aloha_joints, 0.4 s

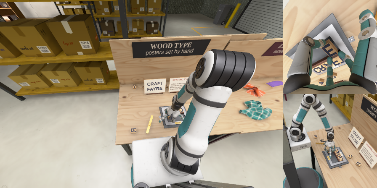R joints 21 19 141 -1 21 -19, 365 -119 64, -1 0 -100, 100 -2 -1, 51, tips 0 -32 147, 101 -33 138, 20 28 146, -20 27 147, -102 -33 138. Torso joints 743. Base. Camera 18 178 835, 64 -7 -77, -11 -99 0
[0.371, 0.330, 2.458, -0.015, 0.358, -0.337, 0.32, 0.000, -0.032, 0.147, 0.101, -0.033, 0.138, 0.020, 0.028, 0.146, -0.020, 0.027, 0.147, -0.102, -0.033, 0.138, 0.743, 0.000, 0.000, 0.000]

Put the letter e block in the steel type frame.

[0.374, 0.400, 2.456, 0.017, 0.285, -0.370, 0.22, 0.000, -0.028, 0.146, 0.101, -0.033, 0.138, 0.018, 0.025, 0.145, -0.018, 0.025, 0.145, -0.102, -0.033, 0.138, 0.743, 0.000, 0.000, 0.000]
